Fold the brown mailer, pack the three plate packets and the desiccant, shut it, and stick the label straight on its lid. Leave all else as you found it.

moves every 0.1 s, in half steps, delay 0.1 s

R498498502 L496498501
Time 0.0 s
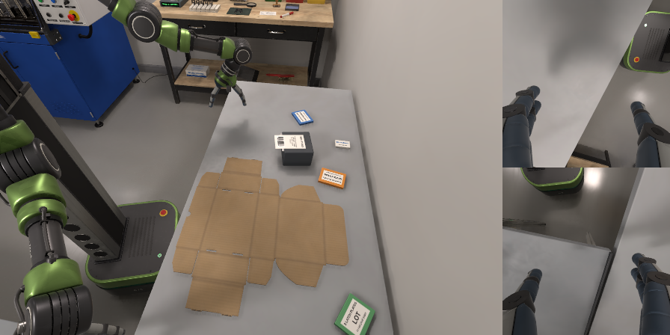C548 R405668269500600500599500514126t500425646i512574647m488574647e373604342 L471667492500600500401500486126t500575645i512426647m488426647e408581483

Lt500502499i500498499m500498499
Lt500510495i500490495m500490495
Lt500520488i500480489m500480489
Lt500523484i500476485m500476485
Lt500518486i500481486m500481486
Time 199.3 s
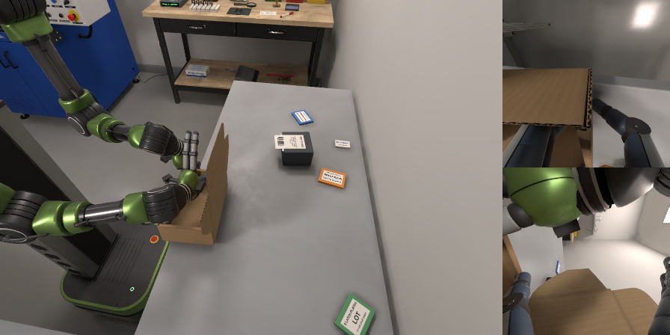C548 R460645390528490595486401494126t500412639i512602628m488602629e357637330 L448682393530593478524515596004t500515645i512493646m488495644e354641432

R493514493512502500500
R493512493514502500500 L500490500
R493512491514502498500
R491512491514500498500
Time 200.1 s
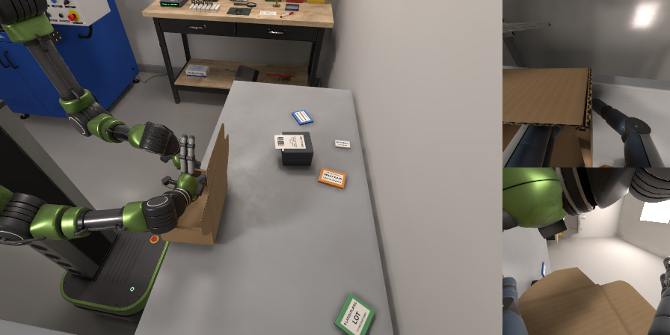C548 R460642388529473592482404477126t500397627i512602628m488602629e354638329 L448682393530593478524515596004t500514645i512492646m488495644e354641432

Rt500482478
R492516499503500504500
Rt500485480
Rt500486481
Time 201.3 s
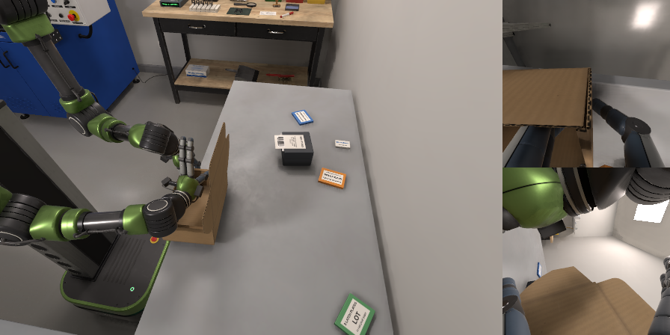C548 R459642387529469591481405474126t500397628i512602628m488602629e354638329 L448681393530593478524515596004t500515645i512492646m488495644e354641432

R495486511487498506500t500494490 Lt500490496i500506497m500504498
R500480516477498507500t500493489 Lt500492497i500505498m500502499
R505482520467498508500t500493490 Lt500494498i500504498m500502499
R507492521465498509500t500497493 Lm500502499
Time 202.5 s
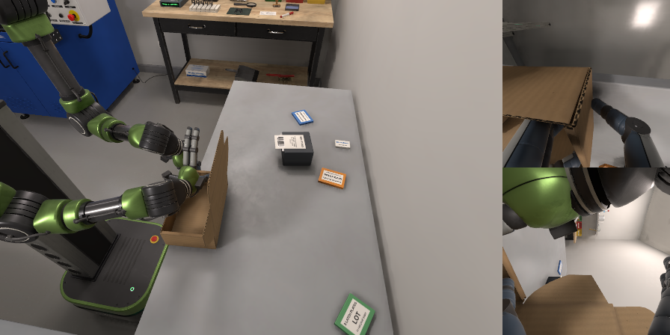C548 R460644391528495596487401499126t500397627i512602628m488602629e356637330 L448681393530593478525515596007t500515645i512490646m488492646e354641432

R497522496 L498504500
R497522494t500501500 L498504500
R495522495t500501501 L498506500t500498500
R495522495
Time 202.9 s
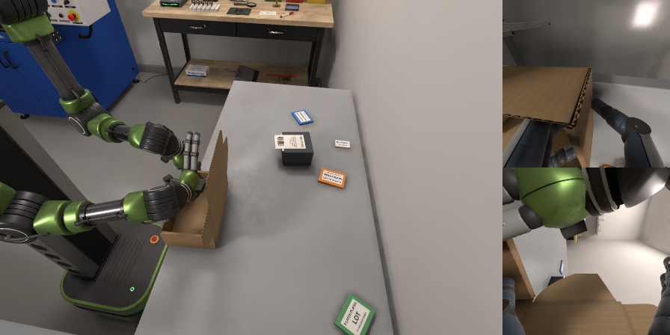C548 R460648391529495596487401499126t500398628i512602628m488602629e356637330 L448682393531593478525515596007t500515645i512490646m488492645e354641432

R497516496 L498506500
R498512498 Lt500497499
hold
hold
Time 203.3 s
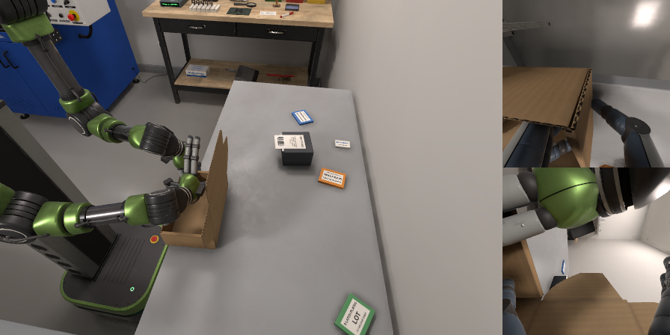C548 R460651390529495596487401499126t500397627i512602628m488602629e356637330 L448682393531593478525515596006t500515645i512490646m488492645e354641432

R498500500 Lm500502499
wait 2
R497500480498498500500 L498502500500496500500t500495499i500505498m500504499
R494502458496496501500 L498502500500494500500t500488495i500511495m500510496
R490504425494494501500 L498502500500490500500t500480490i500517491m500516492
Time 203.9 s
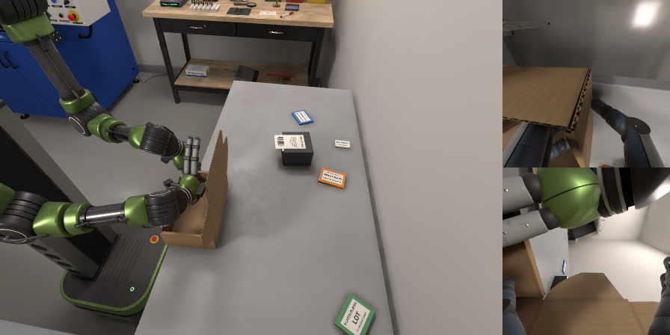C548 R460651389528496596487401499126t500397627i512602628m488602629e356637330 L448682393531593478524515596006t500514645i512490646m488492645e354641432

R487506401492492501500 L498502498500488500500t500478488i500519490m500518491
R483508385490490501500 L498500498500488500500t500479489
R481508377488490502500 L498500500500488500500i500518491
R481508375488490500500 Lt500480490
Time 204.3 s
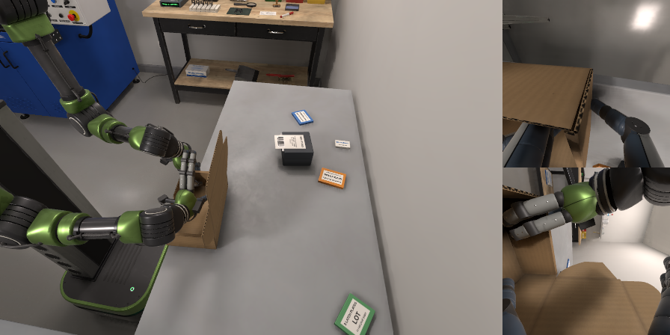C548 R458653374524500597488401503126t500397627i512602628m488602629e356637326 L448683393532593480518515597003t500513644i512492645m488493645e354641431

R482510381488490500500
R483512416486490502500
R484512460482492502500
R489514524478494501500
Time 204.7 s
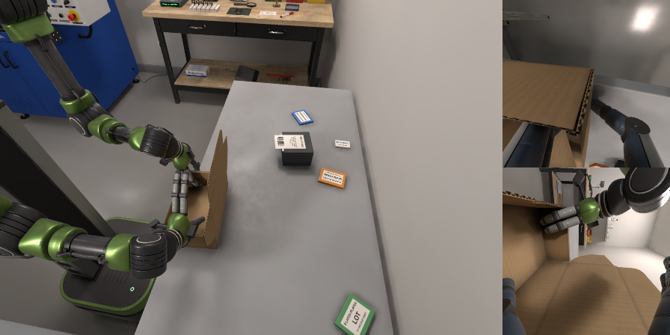C548 R455655356519507598488401509126t500397627i512602628m488602629e358636321 L448683393533593481515514598003t500513644i512492645m488492645e355641431

R491518572476496501500
R493526584480498501500
R493532570486500500500
R495538541492500501500 L500500500
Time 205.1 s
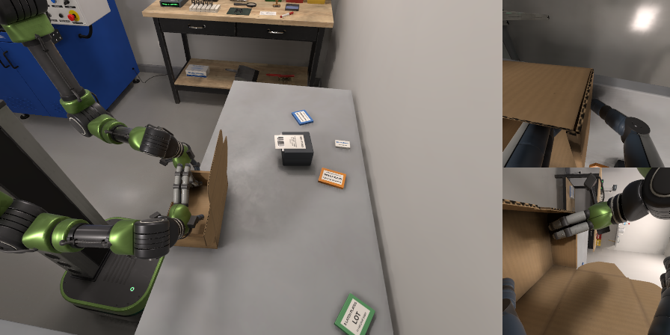C548 R454658365517518597488403521126t500397627i512602628m488602629e357637324 L448683393533593481515514598003t500513644i512492645m488492645e355641431

R496540519 Lm500519490
R499534506
R497532504 L500498500498500500500
R497528506t500494495 L500496502490502501500
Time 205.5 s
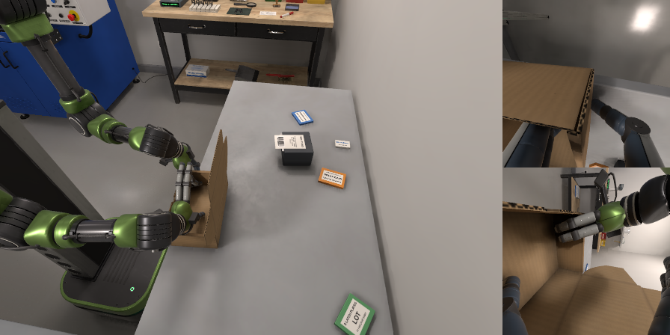C548 R454662368517523596488404525126t500403632i512602628m488602629e357637325 L448683393533593481515514598003t500513644i512492645m488493645e355641431

Rt500491492 L501494504480506503500
Rt500488489 L499492504472510504500
Rt500485487 L499488506466512505500
Rt500483485 L499486506466512503500
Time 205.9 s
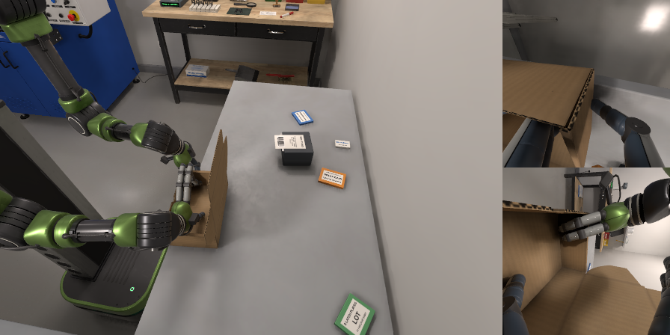C548 R454663367518525595489404527126t500407634i512602628m488602629e357637325 L448682393531591472518524595004t500513644i512492645m488493645e354641432

Rt500482483 L499484506466512503500
Rt500481481 L499482506466512503500
Rt500480479 L499480506466512503500
Rt500479478 L501480506474510501500
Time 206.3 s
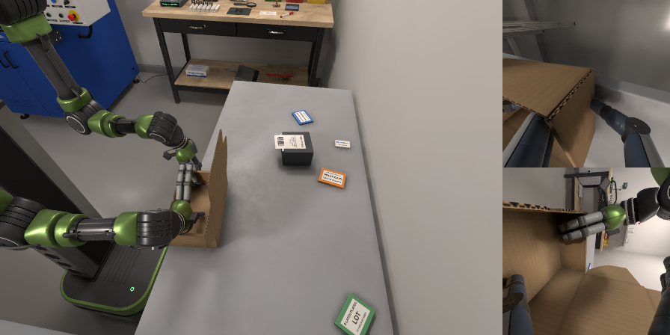C548 R454663368518525595489404527126t500405634i512602628m488602629e357637326 L448682394526585454523540589005t500513644i512491646m488492646e351642434

Rt500478476 Lt500477488i500517491m500516491
Rt500479476
Rt500480478
Rt500481479
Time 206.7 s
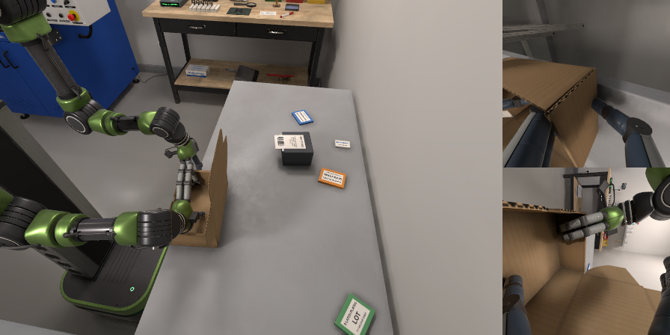C548 R454662368518524595489404526126t500403633i512602628m488602629e357637326 L448681394524582448525546585006t500516645i512492646m488493646e350642435

Rt500483480
Rt500484481
Rt500485482
Rt500486483 L500486502496502497500t500474487i500518491m500517491
Rt500487484 L500486502501500496500
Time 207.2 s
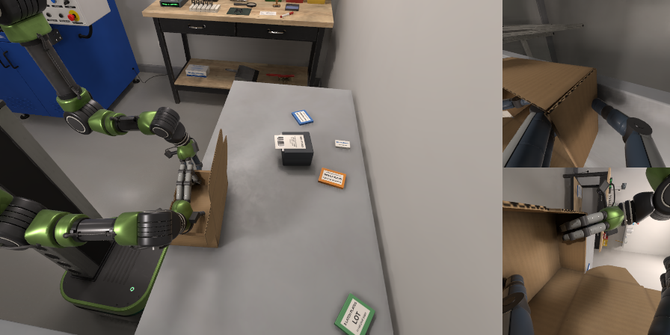C548 R454663368518524595489404527126t500405634i512602628m488602629e357637326 L448681394524582448525546585006t500516645i512492646m488493646e350642435

L500490498510496497500
Rt500484482 L499492494520494497500
Rt500483484 L499498492530490496500
Rt500480482 L501500490536488495500
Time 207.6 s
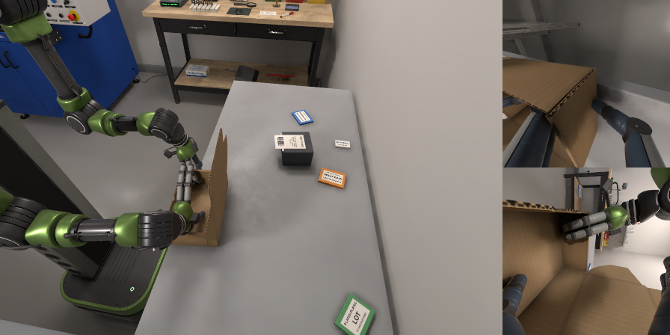C548 R454664368518525595489404527126t500411635i512602628m488602629e357637326 L448681394526585454523541588005t500515645i512493645m488493646e350642435

R495512505t500477479 L501502490537486493500
R497510504t500478477 L501504490536488495500
R496496503t500481479 L501504492528490496500t500474486i500516492
R496478501t500483481 L501504494
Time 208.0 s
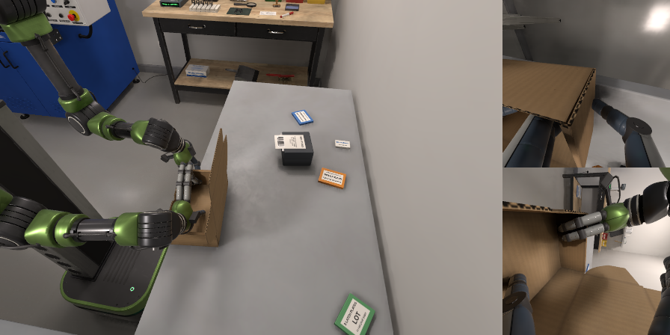C548 R454663369517523596488404526126t500406635i512602628m488602629e357637326 L448682394531591473517522596004t500515645i512494645m488494645e353641432

R494454497506500501500t500486483
R491426491504502499500t500488485 L501502496504500499500
R486402484503504496500t500492492 L506502497
R482392474501508494500t500495495 L518502496
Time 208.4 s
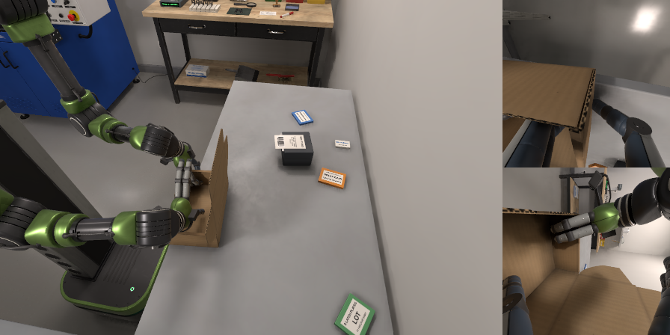C548 R454657368517521596489403523126t500401631i512602628m488602629e356637325 L449682393532593481515515598003t500515644i512494644m488494644e355641431

R482392458503514492500 L535502493500502500500
R490402439503520490500 L555502491500504500500
R498416422504526487500 L569502491500506500500
R506432410504532485500 L577502490500508500500
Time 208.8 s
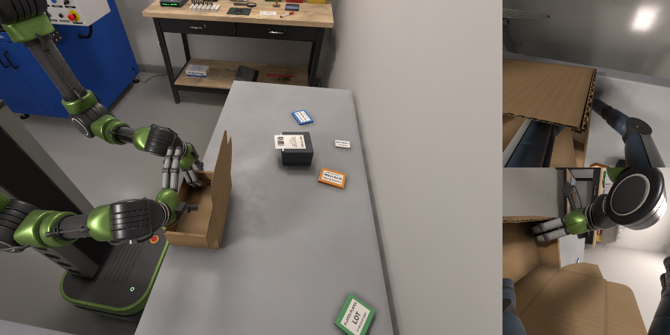C548 R452641363525520595486404524126t500396626i512602628m488602629e354638324 L453682392532593481516515598003t500515644i512494644m488494645e359641429

R509448414502532486500 L580502491500508500500
R509462430502528488500 L579502489
R506476455501518492500 L569502491500506498500
R503486477501510494500 L554502493
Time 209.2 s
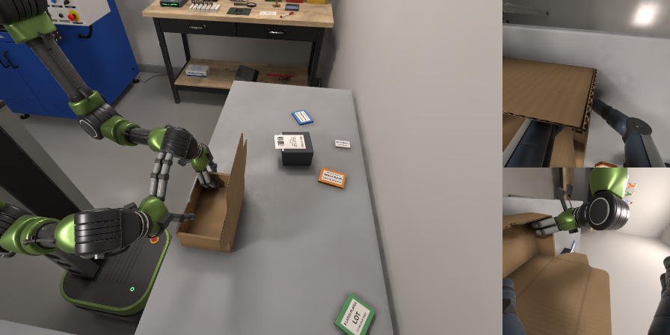C548 R453631349541516590483405525126t500397626i512602628m488602629e350639322 L465682391531593480520515597003t500514644i512494644m488494645e369638425

L536502495
hold
L506500501500500500500
R498500500
